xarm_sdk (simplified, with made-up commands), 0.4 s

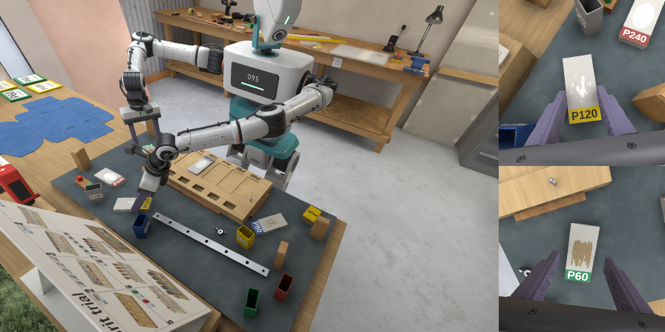R 439 -299 912, 0 0 -100, 91 -42 0, 72. L 649 -114 880, 28 -39 -88, -80 -59 0, 49. Base. Camera 923 427 1512, -67 -35 -65, -52 85 8
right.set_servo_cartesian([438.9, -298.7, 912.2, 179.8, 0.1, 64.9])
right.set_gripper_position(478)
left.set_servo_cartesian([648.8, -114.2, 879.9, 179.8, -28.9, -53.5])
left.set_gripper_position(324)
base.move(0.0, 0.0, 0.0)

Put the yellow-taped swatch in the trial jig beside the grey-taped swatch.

left.set_servo_cartesian([602.9, -94.6, 910.4, 179.6, -28.0, -47.1])
left.set_gripper_position(260)
base.move(-0.1, 0.0, 0.0)
